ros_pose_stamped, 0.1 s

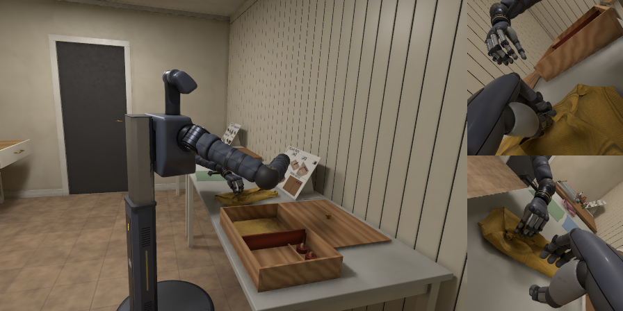R 478 -170 153, 8 26 -96, 8 96 26, 44, tips 15 17 125, 21 77 125, 4 77 125, -12 77 122, -28 79 110. L 448 12 47, 4 -53 -85, 0 85 -53, 0, tips 12 -43 124, 22 -50 126, 2 -48 125, -13 -47 122, -28 -49 109. Base. Camera -450 -1250 605, 55 81 -21, 83 -56 4
right_pose: {position: {x: 0.4782, y: -0.1700, z: 0.1531}, orientation: {x: 0.046, y: 0.990, z: 0.130, w: 0.033}}
right_gripper: {position: 0.0442}
right_thumb: {thumb_x: 0.0155, thumb_y: 0.0174, thumb_z: 0.1249}
right_index: {index_x: 0.0214, index_y: 0.0766, index_z: 0.1254}
right_middle: {middle_x: 0.0040, middle_y: 0.0766, middle_z: 0.1254}
right_ring: {ring_x: -0.0122, ring_y: 0.0767, ring_z: 0.1216}
right_little: {little_x: -0.0275, little_y: 0.0786, little_z: 0.1096}
left_pose: {position: {x: 0.4476, y: 0.0123, z: 0.0474}, orientation: {x: -0.003, y: 0.961, z: -0.275, w: 0.018}}
left_gripper: {position: 0.0000}
left_thumb: {thumb_x: 0.0122, thumb_y: -0.0426, thumb_z: 0.1240}
left_index: {index_x: 0.0220, index_y: -0.0504, index_z: 0.1257}
left_middle: {middle_x: 0.0023, middle_y: -0.0481, middle_z: 0.1249}
left_ring: {ring_x: -0.0128, ring_y: -0.0473, ring_z: 0.1219}
left_little: {little_x: -0.0279, little_y: -0.0492, little_z: 0.1095}
base: {forward: 0.0000, left: 0.0000, turn_left: 0.000}

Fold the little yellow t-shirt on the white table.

right_pose: {position: {x: 0.4782, y: -0.1699, z: 0.1531}, orientation: {x: 0.046, y: 0.990, z: 0.130, w: 0.033}}
right_gripper: {position: 0.0439}
right_thumb: {thumb_x: 0.0154, thumb_y: 0.0177, thumb_z: 0.1248}
right_index: {index_x: 0.0212, index_y: 0.0771, index_z: 0.1253}
right_middle: {middle_x: 0.0040, middle_y: 0.0767, middle_z: 0.1254}
right_ring: {ring_x: -0.0121, ring_y: 0.0772, ring_z: 0.1214}
right_little: {little_x: -0.0274, little_y: 0.0786, little_z: 0.1096}
left_pose: {position: {x: 0.4476, y: 0.0153, z: 0.0446}, orientation: {x: -0.003, y: 0.963, z: -0.270, w: 0.018}}
left_gripper: {position: 0.0096}
left_thumb: {thumb_x: 0.0150, thumb_y: -0.0282, thumb_z: 0.1234}
left_index: {index_x: 0.0212, index_y: -0.0671, index_z: 0.1258}
left_middle: {middle_x: 0.0033, middle_y: -0.0678, middle_z: 0.1260}
left_ring: {ring_x: -0.0139, ring_y: -0.0683, ring_z: 0.1230}
left_little: {little_x: -0.0296, little_y: -0.0726, little_z: 0.1111}
base: {forward: -0.0003, left: 0.0000, turn_left: 0.000}
